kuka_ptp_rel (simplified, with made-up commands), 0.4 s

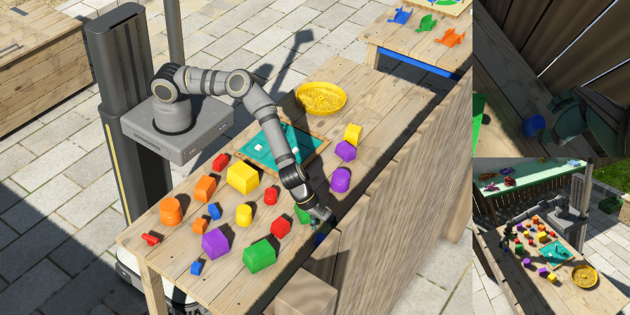R joints -20 71 -47 66 88 37 -62, 672 -23 64, 0 0 -100, 99 14 0, 40, tips 13 13 104, 17 66 105, 3 65 105. Torso joints 576. Base. Camera 1118 -963 1335, -46 56 -69, 78 62 -2

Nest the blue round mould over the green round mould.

PTP_REL {A1 0.75, A2 1.71, A3 1.25, A4 -1.04, A5 1.10, A6 -1.24, A7 -1.05}
GRIP(40.0)
